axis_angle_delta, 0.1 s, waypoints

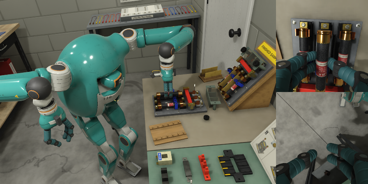R 331 -405 173, 0 0 -100, -5 100 0, 17, tips 0 -17 145, 12 16 146, -12 16 147. L 409 138 77, 4 -6 -100, -68 73 -7, 14, tips 0 16 145, 12 -15 146, -12 -15 146. Base. Camera 964 -596 772, -59 56 -59, 74 66 -11

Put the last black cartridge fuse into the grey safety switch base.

right position: 0.0 0.0 0.0; gripper: 1.6; thumb: 0.0 0.1 0.0; index: 0.0 -0.1 0.0; middle: 0.0 -0.1 0.0
left position: 0.0 0.0 0.2; rotation: 0.14 -0.43 0.89 0.3; gripper: 0.0; thumb: 0.0 -0.8 -0.3; index: 0.0 0.7 -0.2; middle: 0.0 0.7 -0.3
base: 0.0 0.0 0.0
